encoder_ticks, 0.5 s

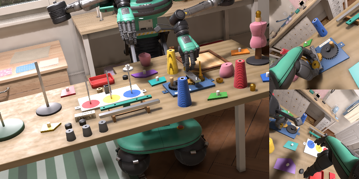R joints 89 51 -70 129 57 -92 72, 452 -94 205, 1 -1 -100, 100 0 1, 96, tips 15 -12 123, 21 106 124, 4 106 125, -13 107 122, -28 104 102. L joints 88 36 -90 99 45 -77 80, 570 114 68, -1 -1 -100, -98 -19 1, 21, tips 14 -29 123, 24 -65 125, 5 -64 124, -10 -41 57, -22 -41 51. Torso joints 225. Camera 2001 -187 671, -91 4 -42, 11 98 -14
3055,2633,1247,3517,2693,997,2870,96,15,-12,123,21,106,124,4,106,125,-13,107,122,-28,104,102,3044,2461,1023,3170,2556,1175,2954,21,14,-29,123,24,-65,125,5,-64,124,-10,-41,57,-22,-41,51,225

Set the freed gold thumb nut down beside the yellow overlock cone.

3056,2632,1248,3516,2693,996,2870,96,15,-12,123,21,106,124,4,106,125,-13,107,122,-28,104,102,3027,2256,1066,2949,2575,830,3382,5,19,-52,116,22,-50,121,5,-53,120,-10,-43,55,-21,-41,52,224
